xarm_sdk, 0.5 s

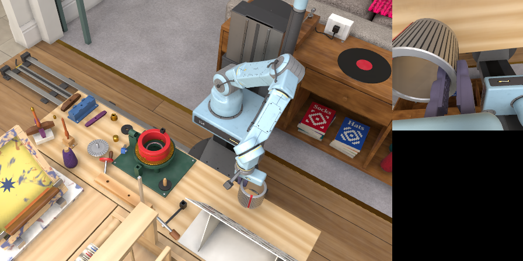R 472 320 176, 0 0 -100, 13 -99 0, 10. Base. Camera 1235 607 1423, -53 -35 -77, -58 81 4
arm.set_servo_cartesian([472.5, 320.1, 175.5, 180.0, -0.2, 7.2])
arm.set_gripper_position(119)
base.move(0.0, 0.0, 0.0)

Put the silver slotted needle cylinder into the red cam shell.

arm.set_servo_cartesian([474.8, 179.6, 204.2, 180.3, -0.2, 0.9])
arm.set_gripper_position(0)
base.move(0.0, -0.1, 0.0)
